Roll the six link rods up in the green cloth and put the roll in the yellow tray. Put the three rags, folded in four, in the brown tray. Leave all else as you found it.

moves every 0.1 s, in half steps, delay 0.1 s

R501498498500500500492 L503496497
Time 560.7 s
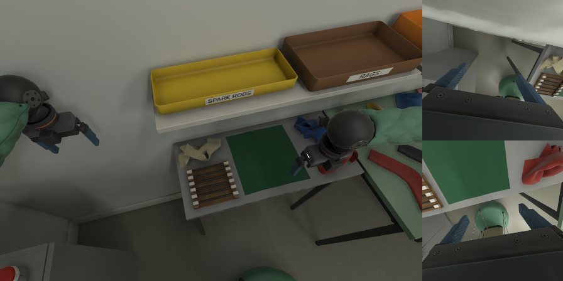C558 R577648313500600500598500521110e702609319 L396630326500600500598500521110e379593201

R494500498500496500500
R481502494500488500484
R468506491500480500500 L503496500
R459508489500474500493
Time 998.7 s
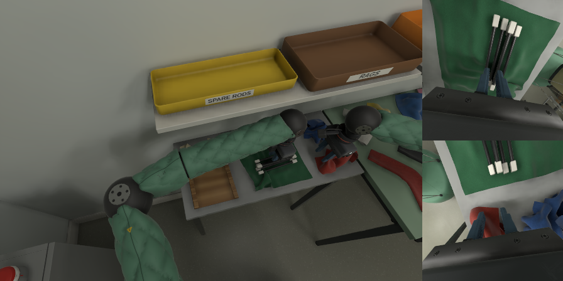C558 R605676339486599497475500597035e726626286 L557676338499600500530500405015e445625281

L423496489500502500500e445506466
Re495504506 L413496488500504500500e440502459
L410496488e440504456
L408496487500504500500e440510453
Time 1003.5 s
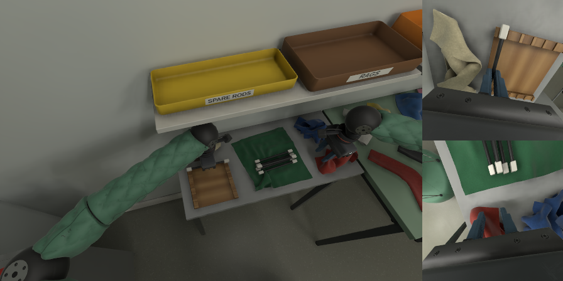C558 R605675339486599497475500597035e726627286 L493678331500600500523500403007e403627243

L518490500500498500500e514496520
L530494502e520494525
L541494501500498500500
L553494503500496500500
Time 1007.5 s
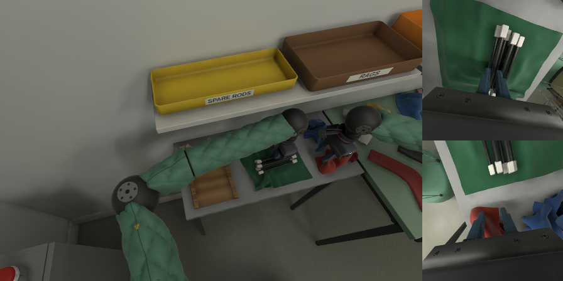C558 R605675339486599497475500597035e726626286 L562678342500600500531500405013e450627283

hold
hold
hold
L500498494500500500513
L501498490500500500527
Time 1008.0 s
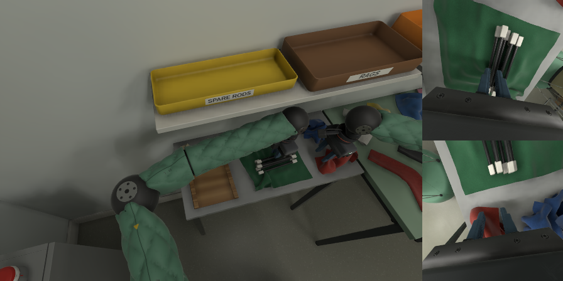C558 R605675339486599497475500597035e726626286 L562677342500600500531500405013e450626283

L503496487
L505496485500500500538
L505498485e506502505
L503498487500500500514e506502502
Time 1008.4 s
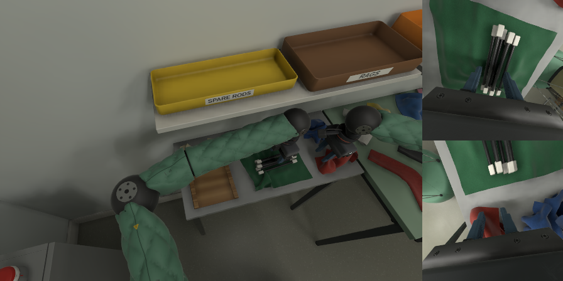C558 R605675339486599497475500597035e726626286 L563677340500600500531500405052e450626283

L502498491e507502504
L501498493
L501502496
L500508497
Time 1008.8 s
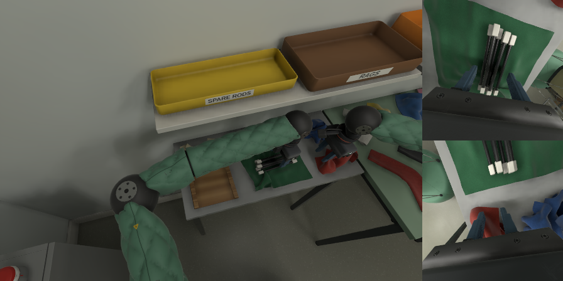C558 R605675339486599497475500597035e726626286 L563677338500600500531500405066e450626283

L500518497
L500522497
L500526497
L498524499
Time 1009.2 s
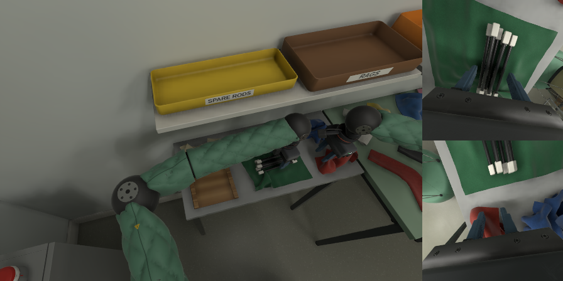C558 R605675339486599497475500597035e726626286 L564682338500600500531500405066e450628283

L497518497
L497512497
hold
hold
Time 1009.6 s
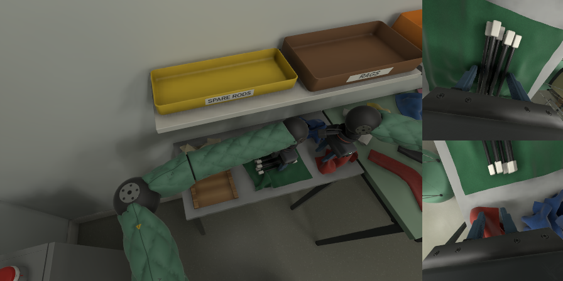C558 R605675339486599497475500597035e726626286 L563686338500600500531500405066e450630283

L500498497500500500497
hold
hold
L498496499500500500497
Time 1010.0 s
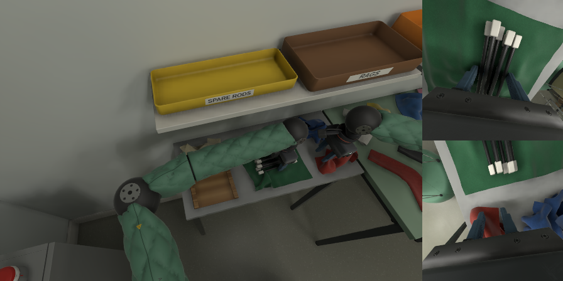C558 R605675339486599497475500597035e726626286 L563686338500600500531500405063e450631283

hold
L498496499500500500497
hold
L500496497500500500497
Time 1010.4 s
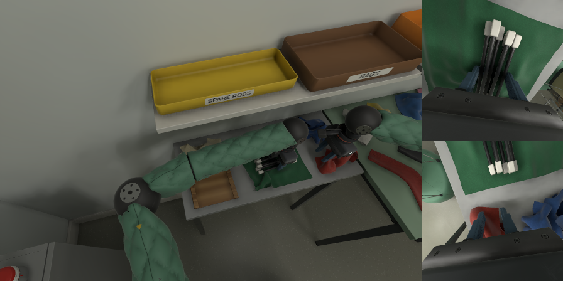C558 R605675339486599497475500597035e726626286 L563686338500600500531500405057e450630283

hold
L498498499500500500497
L498498499
hold
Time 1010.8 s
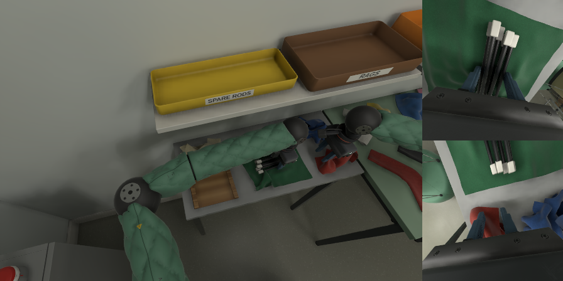C558 R605675339486599497475500597035e726626286 L563686338499600500531500405051e450630283

L500496497501500498497
hold
hold
hold
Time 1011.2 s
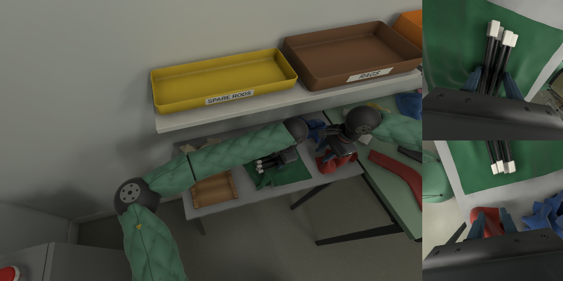C558 R605675339486599497475500597035e726626286 L564686338500600500531500405048e450631283

L498498499502500501497
hold
L498496499500500500500
hold
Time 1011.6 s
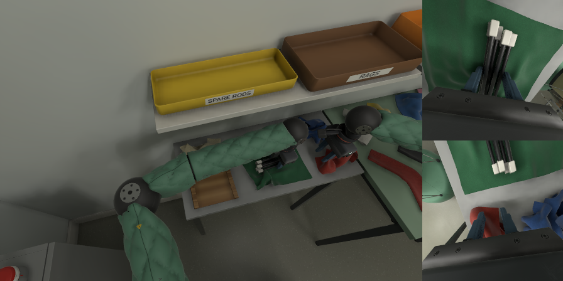C558 R605675339486599497475500597035e726626286 L563686338499600500531501405045e450630283

hold
hold
hold
hold
L500498497500500500504
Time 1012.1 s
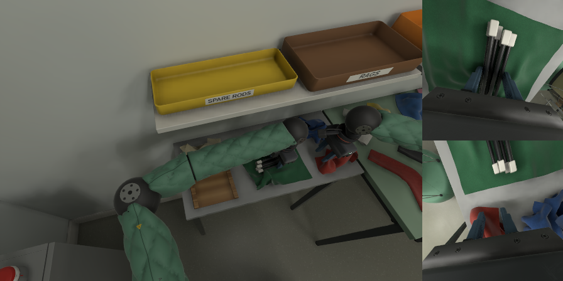C558 R605675339486599497475500597035e726626286 L563686338500600500531500405045e450630283

hold
hold
hold
L497496497500500500504
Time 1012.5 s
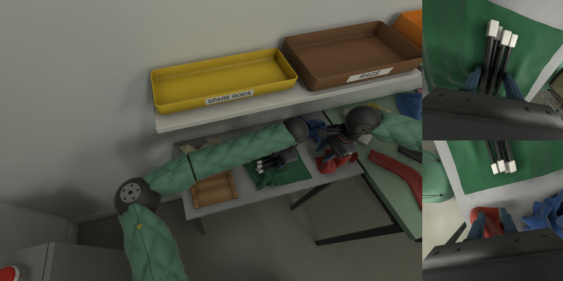C558 R605675339486599497475500597035e726626286 L564686338500600500531500405049e450631283

hold
hold
L500494497
L500490497
L500482497
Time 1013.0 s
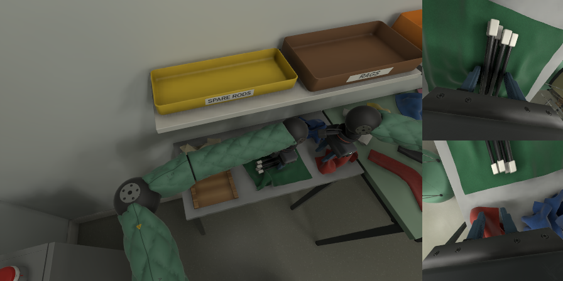C558 R605675339486599497475500597035e726626286 L563685338499600500531500405053e450630283

L498476499
L498472499
L497470497
L497474497
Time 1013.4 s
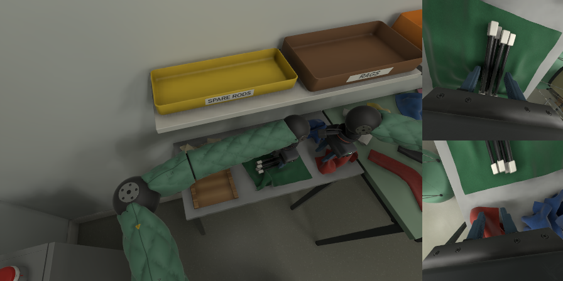C558 R605675339486599497475500597035e726626286 L563681338499600500531500405053e450628283

L497478497500500500497
R494498495 L495484493
R489498491501500498500 L491490487501500498500e494498498
R479498484 L484494476501500498497
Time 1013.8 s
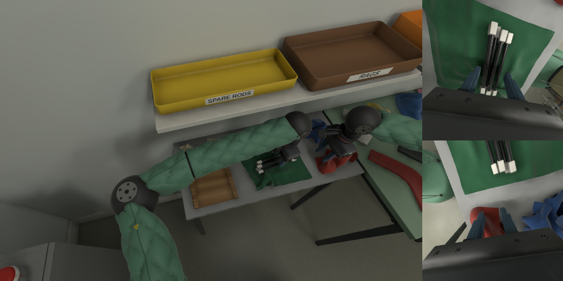C558 R604676338486599497475500597035e725626286 L563678337499600500531500405050e448626283

R471498478500500497500 L476494466501500496500
R463500473501500496500 L471494457501500496497
R458500469501498496500 L468494451501500496500
R454502465501498496500 L468496446501500496497
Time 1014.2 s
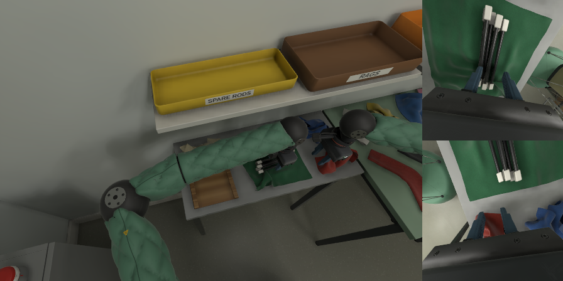C558 R598676334489599498475500597035e721626290 L558677330502600501531500405044e440627278

R455502466501498496500 L468496446
R455502466501500496500e461500533 L466496447500500497497
R458500469501500496500e461496530 L468496451498500496500
R466500476 L474496459501500496497
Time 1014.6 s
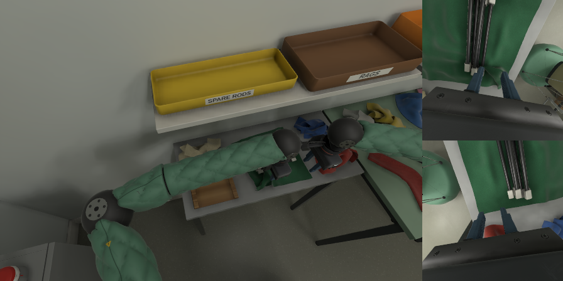C558 R589677327492600498475500597035e714626296 L551677319504600502531500405038e431628271

R471500478501498498500 L481496467500500497500
R483498486 L489496480
L496498489
hold
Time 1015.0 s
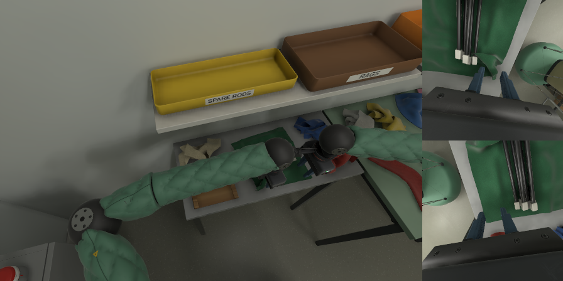C558 R585677324493600499474499596035e711626298 L548676314506600502531500405035e427629268

hold
R500500497500500497500 L494500495500500500497e498498499
R500504497501498496500 L489504491500500503496e497496497
R501506498502496494500 L485508490500500506500e498502499
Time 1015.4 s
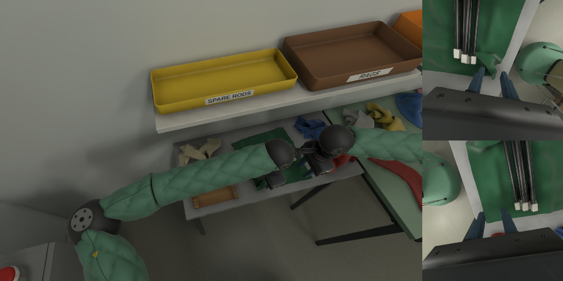C558 R585678324494600498474500596035e711626299 L547677313506600501531499405031e426628268

R504508498502496494500 L485510487499500507500
R505512497501496493500 L483514486498500506500
R504508498501496493500 L484508488499500504497
R503510497 L488512490499500504500
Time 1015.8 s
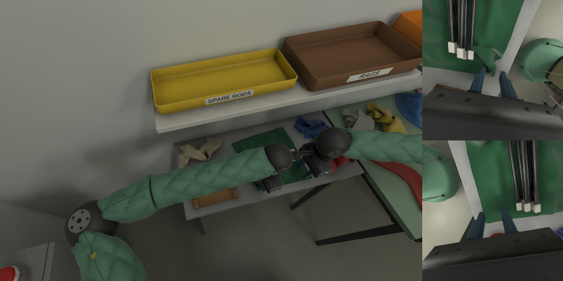C558 R586680324498600500471500596035e710626299 L544680311502600500531500405028e425628267

R503512497501498498500 L491512492
R501512498 L497512495
R500512497 L497514497
R498512499 L500516497
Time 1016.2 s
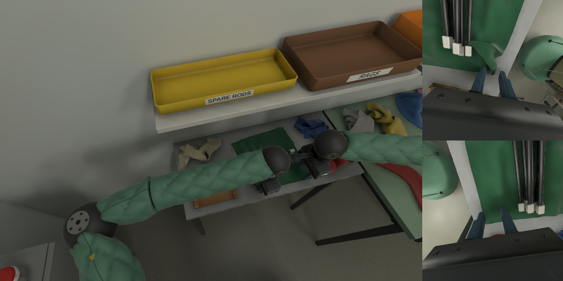C558 R586683324499600500469500595035e710628299 L543683310500600500531500405028e425630267

R498510499 L498516499
R498508499 L500512497
R500508497 L498508499
R500506497 L500504497
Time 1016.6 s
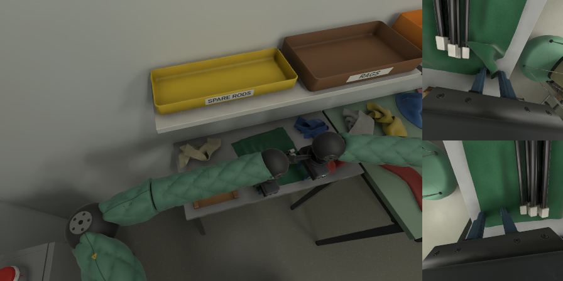C558 R586686324499600500470500595035e710629299 L543686310500600500531500405028e425631267

R498502499501500498490 L498502499502500501492
R499502502501500498490 L497502500
R497502503500500500490 L497502503500500500490
R498502506500500500496 L496502505
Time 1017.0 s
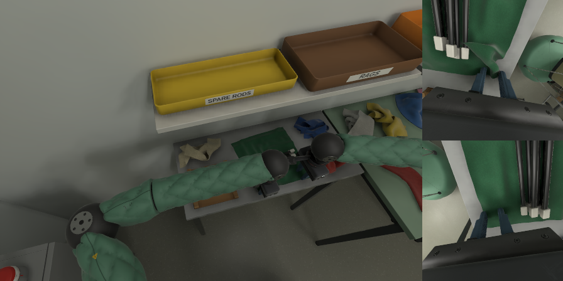C558 R586687324500600500469500595025e709629299 L543687310499600501531501405028e425631267

R496502507500500500490 L496502505498500499492
R496502505e489500506 L496502505
R496502505500500500496 L496502505500500500497
R496502505 L496502505
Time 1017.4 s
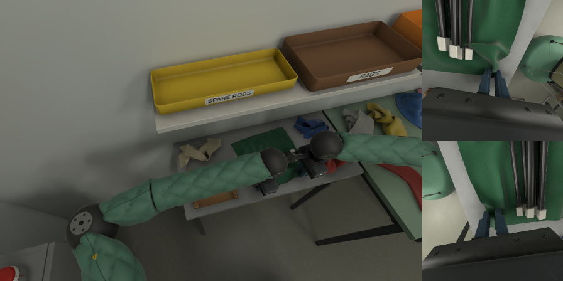C558 R586687325500600500470500595013e709629300 L543687311500600500531500405010e425632266

R496502505500500500497 L496502505
R498502506 L498502506
R498502506500500500504 L498502506
L497502503
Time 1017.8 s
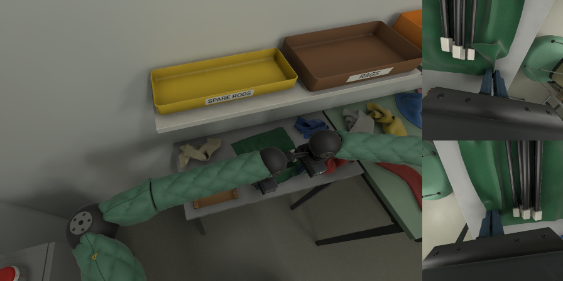C558 R585687327500600500470500595003e708628300 L542687313500600500531500405006e425631267

hold
R497502497500500500495
R498502499
hold
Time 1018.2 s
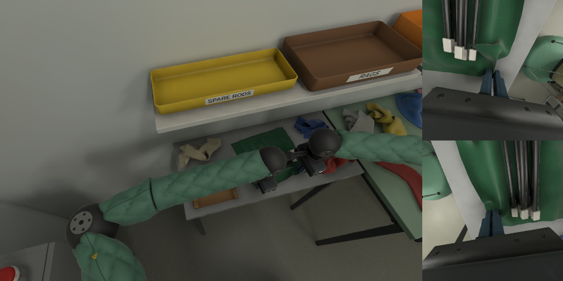C558 R585687327500600500470500595003e708628300 L542687313500600500531500405006e425631267

R498502499
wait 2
R497496500 L497496503
R497490503 L496490505
R498484506 L496484507500500500495
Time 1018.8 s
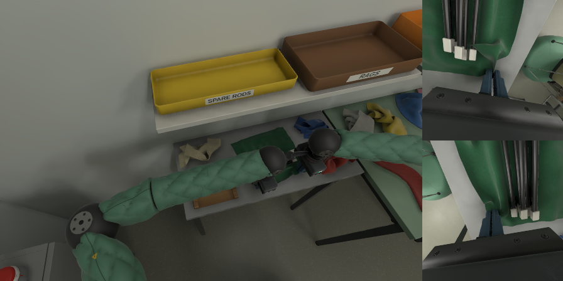C558 R585686328500600500470500595002e708628301 L542686314500600500531500405005e425631267

R498478506 L495478509
R498476506 L495476509
R498478509 L495480509
R496480510 L495482512
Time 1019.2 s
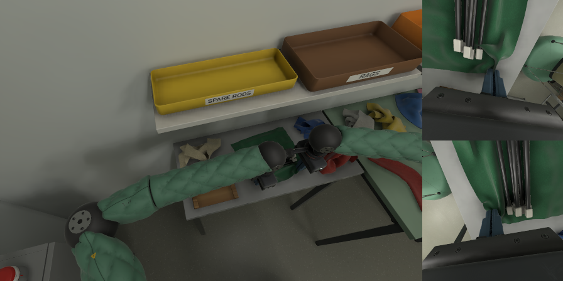C558 R585683330500600500470500595002e708627301 L541683315500600500531500405002e425630267

R495482512 L495484512
R494484513 L494484513
R494486513 L494484513
R494488513 L494486513
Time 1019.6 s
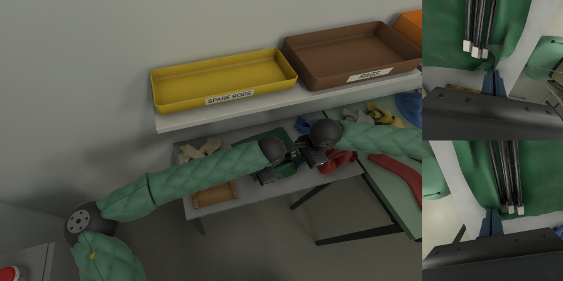C558 R584680333499600500470500595002e706626302 L540680319500600500531500405002e426628267

R494490513 L494490513
R494494513 L494494513
R494496513 L494496513
R494498513 L495498512
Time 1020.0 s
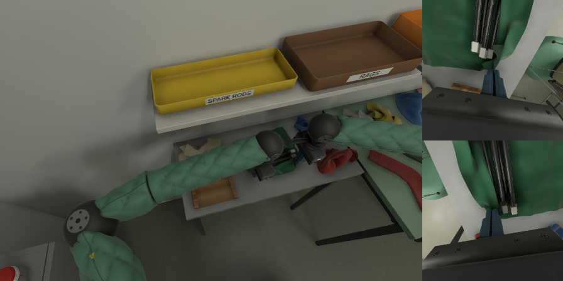C558 R583678336500600500470500595002e704625303 L539678322500600500531500405002e426627267

R495498512e485498508 L495498512e505506504
R494498510 L495498512e505500504
R494496510 L494498510
R494498510 L494498510
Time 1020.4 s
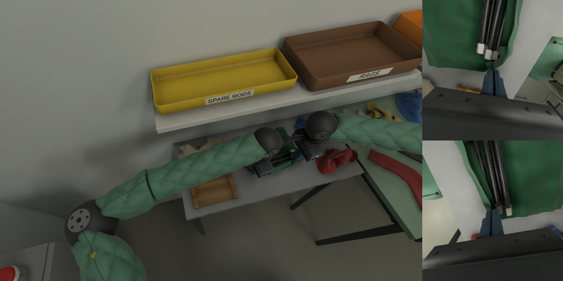C558 R582679339500600500470500595002e703624304 L538679324500600500531500405002e426627268

R495502512 L494504510
R495502512 L496502510
R496500507 L498500509
R497498503 L497498503
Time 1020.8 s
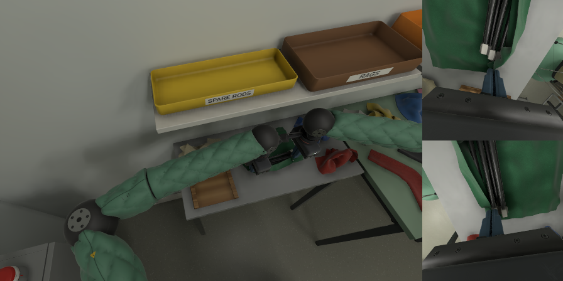C558 R581679342500600499470500595002e702625305 L537679327500600500531500405002e427627268

hold
hold
hold
hold
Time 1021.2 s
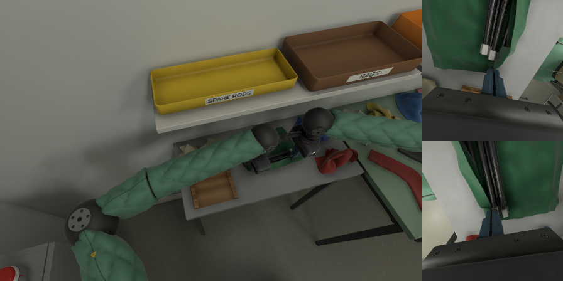C558 R581679342500600500470500595002e702625305 L537679328500600500531500405002e427627268

hold
R498498499 L499500502
R496498499 L498500506
R494498500 L496500507
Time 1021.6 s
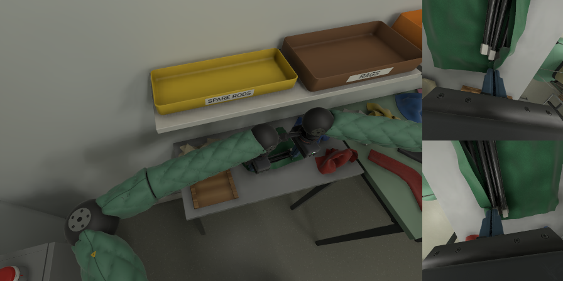C558 R581680342500600500470500595002e702625305 L537680328500600500531500405002e427627268

R495498503501500498510 L496500507500500500510
R496498505501500498506 L499498507500500500506
R495498506500500500500 L502496507500500500509
R495498506 L506494508
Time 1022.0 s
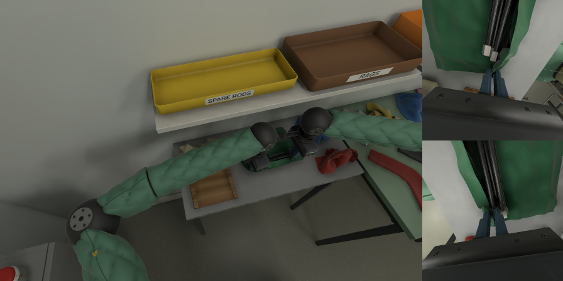C558 R580680343500600500470500595012e700625305 L537680330500600500531500405012e427628268

R496498507500500500505 L508494509
R495496509 L509496511
R494496510 L508496512
R494496513 L508498515
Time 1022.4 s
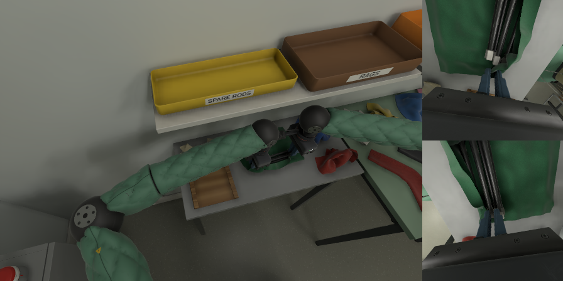C558 R579680345500600500470500595010e699625306 L539680333500600500530500405011e430628270

R495498515 L507498517
R495496515 L507498517
R494496513 L504496517
R494496513 L500496516
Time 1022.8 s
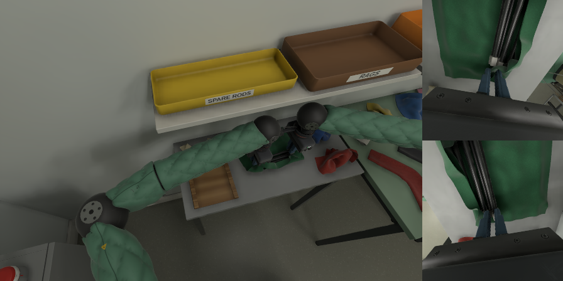C558 R579680348500600500470500595010e698625307 L540680336500600500530500405011e432628272

R493498515 L497498513502500501497
R491498513 L494500513502500501509
R492500512 L495500515
R495500512 L495500515
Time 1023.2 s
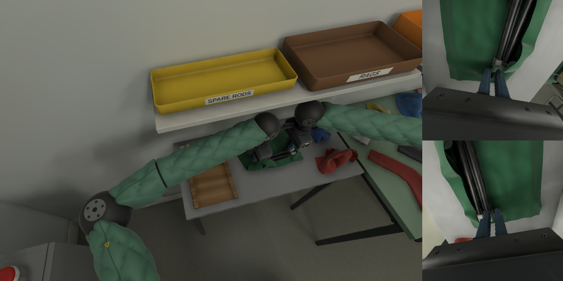C558 R577680352500600500470500595010e696625308 L540680339499600500530500405010e433628273

R497498513 L497498513501500498500
R495496512 L495496512
R495494509 L495496509
R495492509 L495494509
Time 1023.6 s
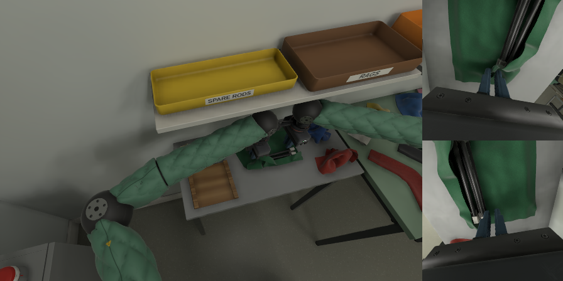C558 R576680355500600500470500595010e694626309 L539680343500600500531500405010e434628273

R494490510500500500506 L496492510500500500507e509496508
R494490513e481500510 L495490512
R493490518500500500506e481496510 L493488515500500500512e508498507
R492488522 L490488518e508508507
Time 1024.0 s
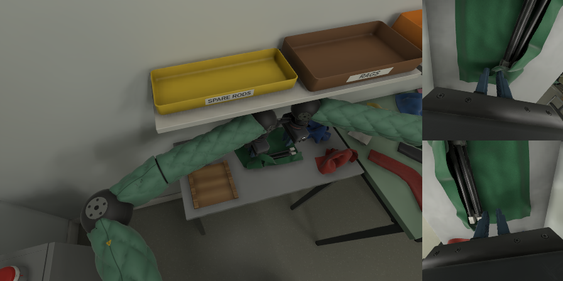C558 R575679358500600499470501595022e692624310 L538679346499600500531500405022e435625274

R489490525501500498506 L487492521500500500506
R489486528 L486488522
R489488525502500501506 L487488521500500500506
R491490519 L490490515
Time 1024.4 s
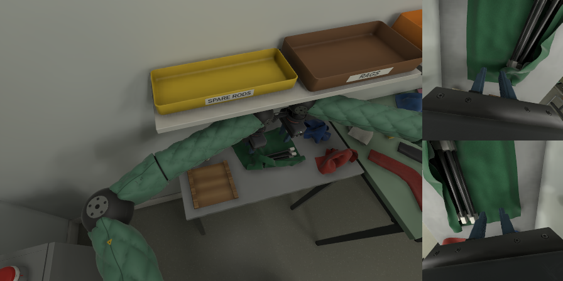C558 R574677363500600500470500595034e688624312 L536677350499600500531500405034e435626275

R495492515 L492492512
R496494507
L497496500
hold
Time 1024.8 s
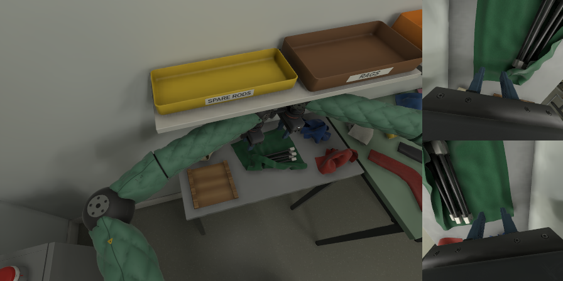C558 R573677366499600500470500595034e687624312 L535677353499600500530500405034e436626275

hold
R503496487
R509496474
R514496465
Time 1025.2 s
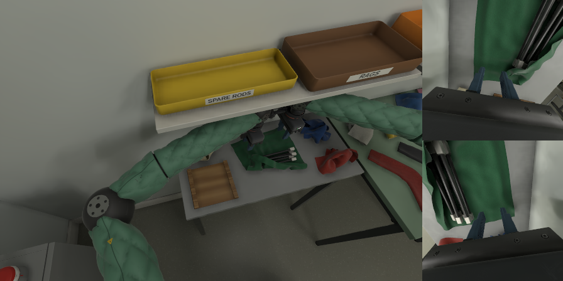C558 R573676365499600500470500595034e688624312 L535677353499600500530500405034e436625275

R514496459500502500500e514502493
R516496453e519498490
R519496450e523500488
R520496446498502499500e523510488
